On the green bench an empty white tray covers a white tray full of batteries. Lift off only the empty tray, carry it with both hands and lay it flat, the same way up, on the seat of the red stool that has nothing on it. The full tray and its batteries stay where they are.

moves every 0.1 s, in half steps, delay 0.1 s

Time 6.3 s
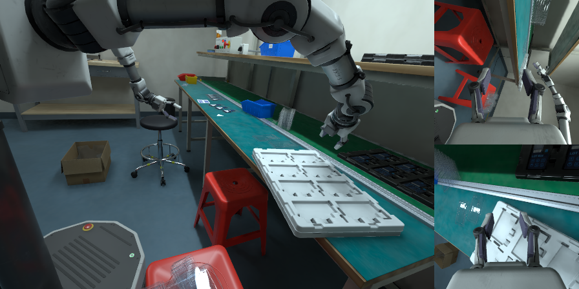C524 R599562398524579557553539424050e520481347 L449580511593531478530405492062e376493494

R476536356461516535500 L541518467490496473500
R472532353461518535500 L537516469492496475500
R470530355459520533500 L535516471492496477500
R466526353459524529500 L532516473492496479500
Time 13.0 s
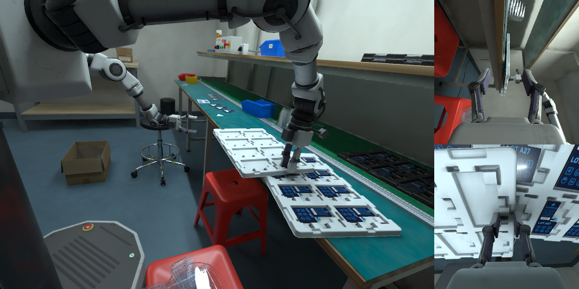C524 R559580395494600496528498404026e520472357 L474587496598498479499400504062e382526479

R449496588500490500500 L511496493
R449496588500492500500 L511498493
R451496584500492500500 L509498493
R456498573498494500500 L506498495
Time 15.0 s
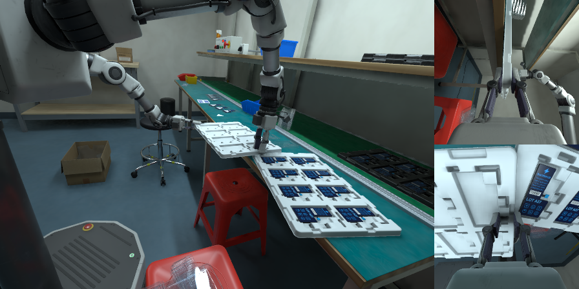C524 R544580423495600493537495407026e515464388 L478588494598498479499400505014e382529476

hold
R498496498
hold
hold
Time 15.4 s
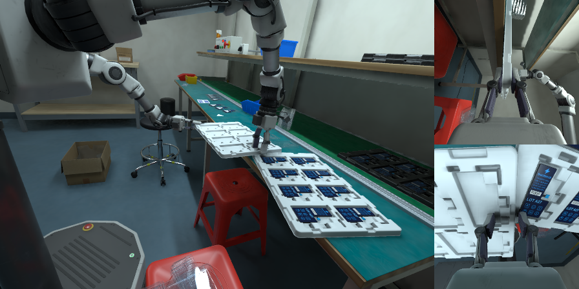C524 R545580423495600493537496407046e515464388 L478588494598498479499400505014e382529476

R496490498500500500504
R496478498
R490468497500492500500
R480464496500480498497
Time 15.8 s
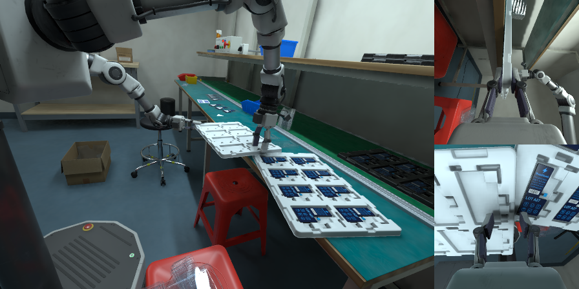C524 R544576423495600493540496408050e515462386 L478588494598498479499400505014e382529476

R464470495500464498494
R450480494500448498500
R443490491500436498500
R437494491502430498500
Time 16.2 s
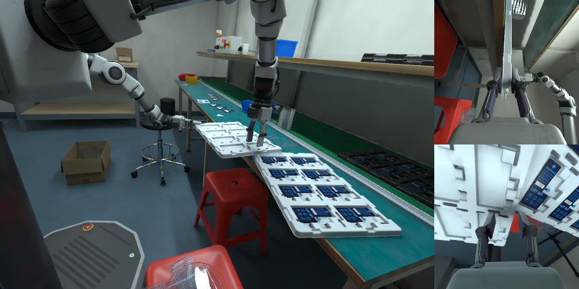C524 R536573422499600492566495425044e514457382 L478588494598498479499400505014e382529476

R435496491502430500500
R437498491500430500500
R438498493500432498497
R436500493500432498500
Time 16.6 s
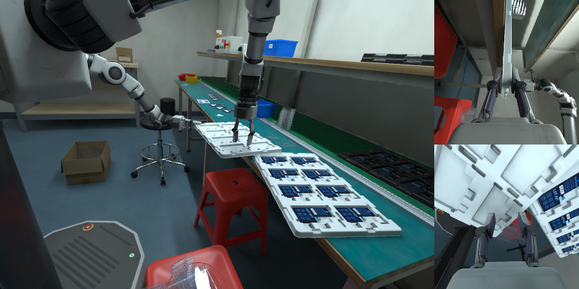C524 R524573421503600494593494465042e513454380 L478588494598498479499400505014e382529476

R436500493500432500500
R437502491500432500500
R441504491502434500500
R448506494502444498500
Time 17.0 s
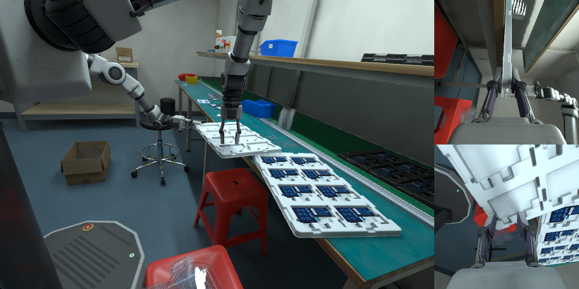C524 R512574420507600497599494512041e512452381 L478588494598498479499400505014e382529476

R458506495500456498500
R466506495500466500500
R478502496500478500500
hold
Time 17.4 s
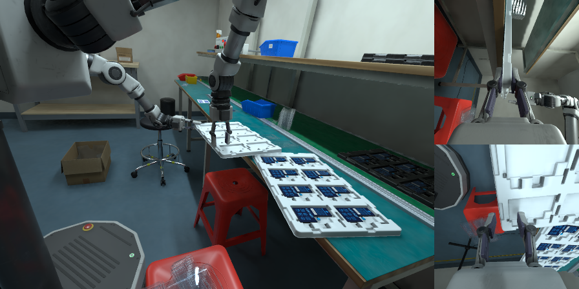C524 R505575419508600499593493536041e512452383 L478588494598498479499400505014e382529476

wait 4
R496498498
hold
R496496498
hold
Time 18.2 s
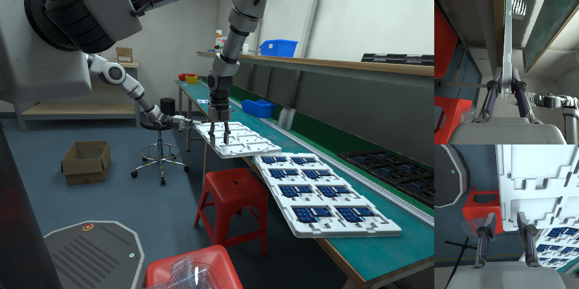C524 R505575419508600499593493537041e512451383 L478588494598498479499400505014e382529476

hold
hold
R498510498
R498520498
R498524498
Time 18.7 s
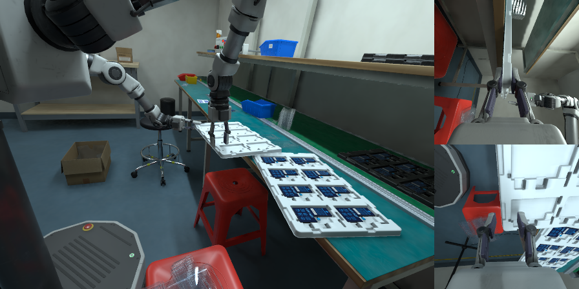C524 R505576419508600499593493537041e512453385 L478588494598498479499400505014e382529476

R498520498500500500492
R498514498
R498508498
hold
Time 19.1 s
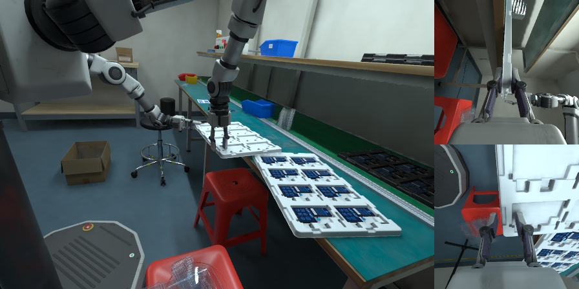C524 R505580419508600499593493537033e512455388 L478588494598498479499400505014e382529476

hold
hold
R496498500500500500483
hold
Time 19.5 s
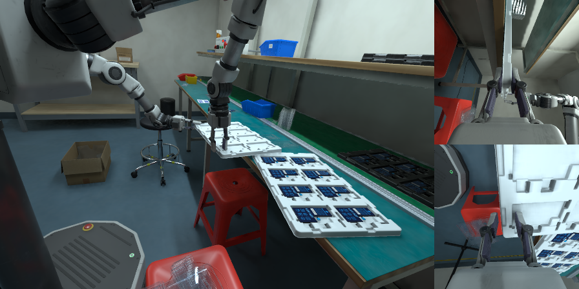C524 R505580418508600499593493537028e512455388 L478588494598498479499400505014e382529476

hold
hold
R498498498
hold
hold
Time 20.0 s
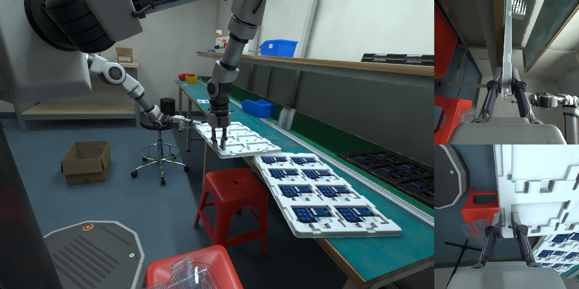C524 R505581419508600499593493537019e512455388 L478588494598498479499400504014e382529476

R494484498502500500500 L496478500502500500500
R492468499504500500500 L492458501504500500500
R486448505 L487432509506500500500
R479436514504500502500 L480422518506502502500
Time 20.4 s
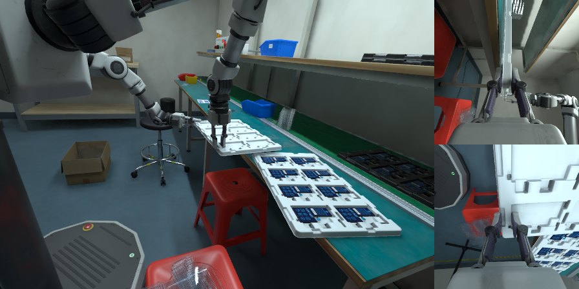C524 R504574419508600500593493536019e512452383 L477579495598499479500400502014e385518479

R461428535504502502500 L468412542
R447426554504502500500 L459414561504504500500
R438428569502504500500 L452420576502506498500
R434432573500504500500 L447428580500506498500
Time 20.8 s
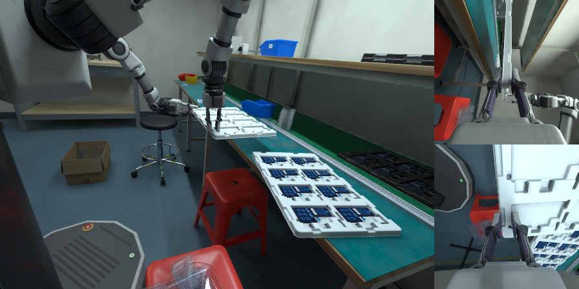C524 R495561429507600502594493533019e500436393 L470565505597500476500400500014e383501486

R432438569500504500500 L446434576500506500500
R433440561 L446436568
R436446547502502500500 L446440552500504500500
R439448533 L445442538
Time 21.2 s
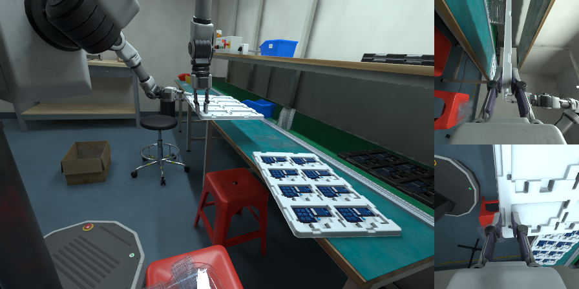C524 R481548442507600502595492530019e473421411 L459552520596500472500400500014e376492494

R438448517 L440444521
R435446505 L435444507
R431446488500496502500 L427442490500500500500
R430446474 L424442476
